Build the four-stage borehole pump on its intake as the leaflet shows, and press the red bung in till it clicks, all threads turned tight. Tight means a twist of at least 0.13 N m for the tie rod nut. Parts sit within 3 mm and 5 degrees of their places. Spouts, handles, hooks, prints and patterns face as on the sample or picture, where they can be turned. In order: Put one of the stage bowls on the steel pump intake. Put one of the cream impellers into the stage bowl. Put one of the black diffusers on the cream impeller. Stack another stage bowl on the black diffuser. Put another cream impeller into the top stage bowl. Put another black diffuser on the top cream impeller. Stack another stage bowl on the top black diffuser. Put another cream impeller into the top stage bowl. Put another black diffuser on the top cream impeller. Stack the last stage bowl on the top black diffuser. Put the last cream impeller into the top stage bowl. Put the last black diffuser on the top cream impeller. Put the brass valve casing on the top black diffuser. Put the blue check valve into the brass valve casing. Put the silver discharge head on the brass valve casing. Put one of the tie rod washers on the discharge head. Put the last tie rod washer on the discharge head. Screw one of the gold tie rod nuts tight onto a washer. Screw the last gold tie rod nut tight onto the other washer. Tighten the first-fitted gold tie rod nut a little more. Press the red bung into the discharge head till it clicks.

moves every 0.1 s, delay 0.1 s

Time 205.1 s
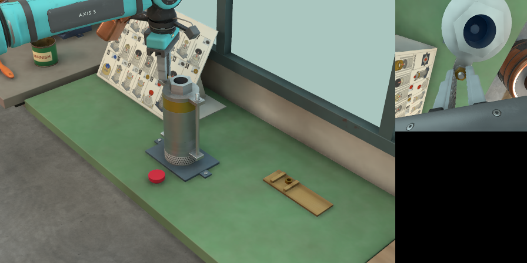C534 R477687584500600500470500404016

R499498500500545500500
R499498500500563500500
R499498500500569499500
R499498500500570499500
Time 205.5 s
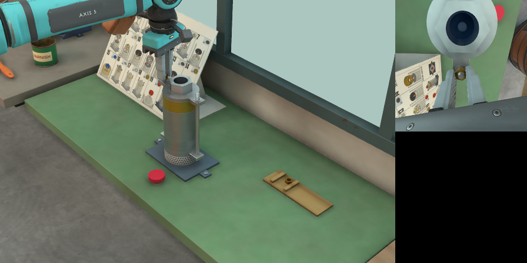C534 R477687584499600500436499423016

R499498500500571499500
R499498500500571499500
R499498500500571499500
R499498500500570499500
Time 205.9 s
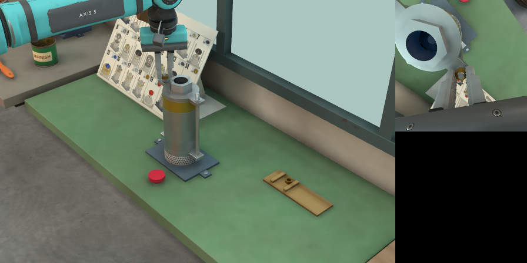C534 R477687584499600500400499494016

R499498500500570499500
R499498500500571499500
R499498500500571499500
R499498500500571500500
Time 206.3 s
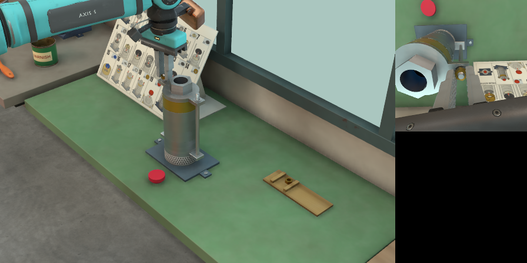C534 R477687584500600500427499569016

R499498500499571500500
R499498500499571500500
R499498500499571500500
R499498500499571500500
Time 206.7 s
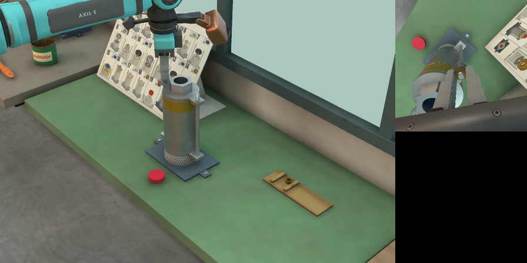C534 R477687584500600500501500600016

R499498500499571500500
R499498500499571500500
R499498500499570500500
R499498500499570500500
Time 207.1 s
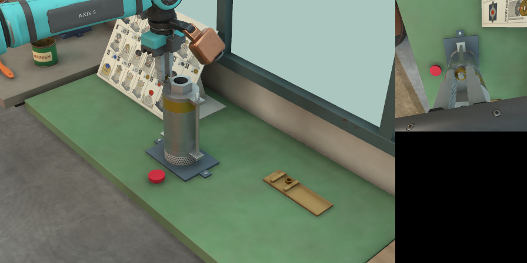C534 R477688583500600500574500567016

R499498500499571500500
R499498500500571500500
R499498500500569500500
R499498500500561500500
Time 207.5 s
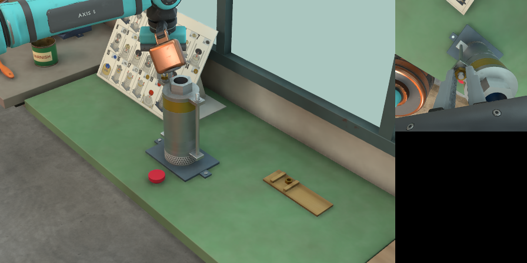C534 R477688583500600500600500492016

R499498500500551500500
R499498500500537500500
R499498500500524500510
R499498500500513500509
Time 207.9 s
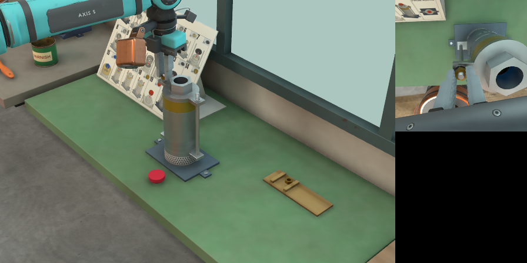C534 R477688583500600500579500439016

hold
hold
R499499500500496500500
R499499500500477500500
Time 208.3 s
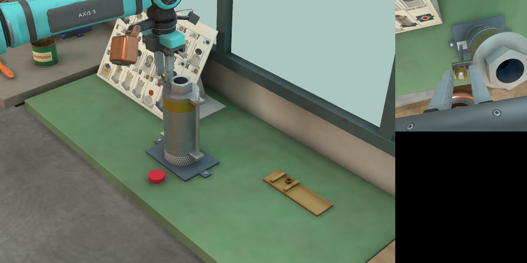C534 R477687584500600500568500427025

R499499500500455500500
R499499500500439500500
R498499500500432500500
R498499500500429500500
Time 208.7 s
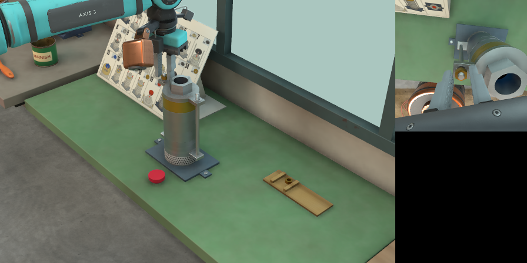C534 R477688584500600500591500459025

R498498500500429500500
R499498500500429500500
R499498500500429499500
R499499499501429499500
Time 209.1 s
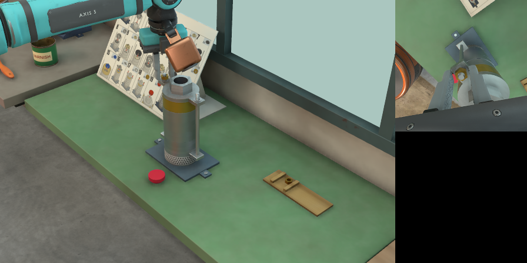C534 R477687584499600500592501538025

R499499499501429500500
R499499499500429500500
R499499500500429500500
R499498500501429500500
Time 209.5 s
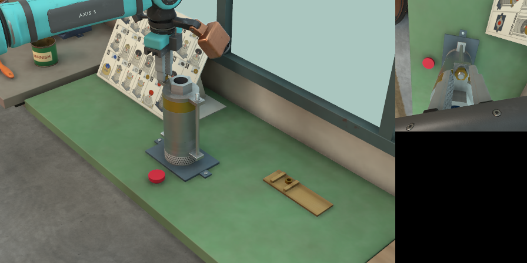C534 R477688584500600500535500594025

R498498500501429500500
R499498500501430500500
R499499500501430500500
R499499500501429500500
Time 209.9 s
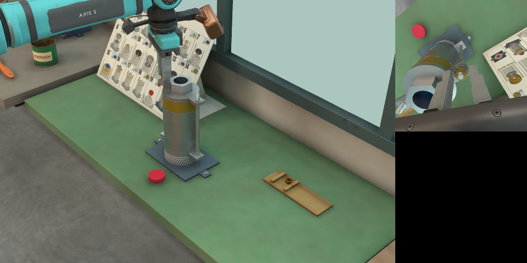C534 R477687584500600500455500589025

R499499499500429500500
R499498499500429500500
R499498500500429500500
R499499500500429500500
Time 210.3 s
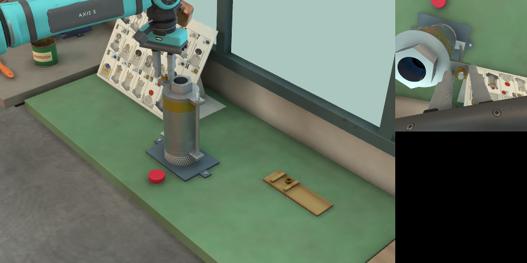C534 R477688584500600500404500528025

R499499500500429500500
R499499500500430501500
R499499500500431501500
R499499500500439501500
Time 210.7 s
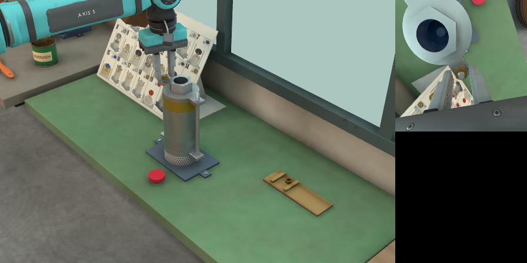C534 R477687584500600500414500449025

R499499499500449500500
R498498499500464500500
R499498499500476500500
hold
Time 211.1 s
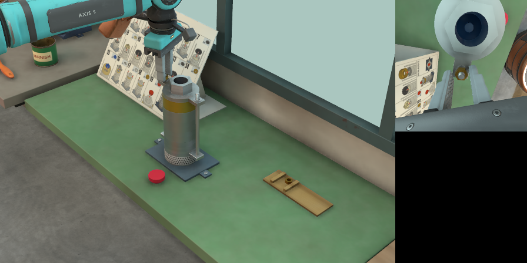C534 R477688584500600500460500408025

R499499500
hold
R498499500500500500487
hold
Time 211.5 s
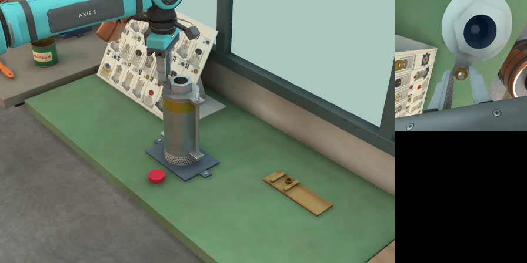C534 R477688584500600500471500404025

hold
hold
R499499500500500500494
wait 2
R499499500500522500500
R499499500500545500500
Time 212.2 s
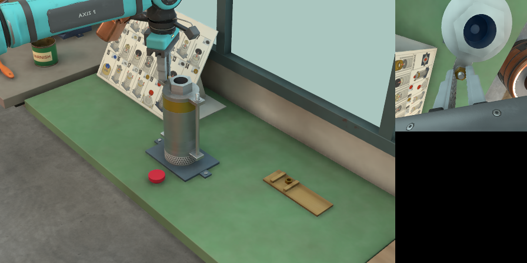C534 R477688584500600500471500404016

R499499500500563500500
R499499500500569500500
R499499500500570500500
R499499500500571499500
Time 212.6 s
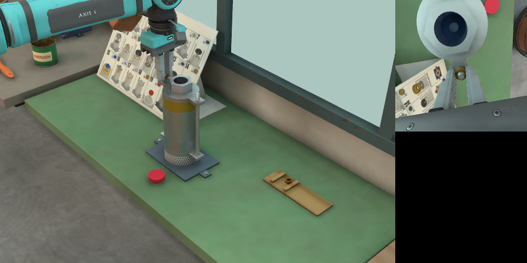C534 R477688584500600500422500438016

R499499500500571499500
R499499500500571499500
R499499500500571499500
R499499500500571499500
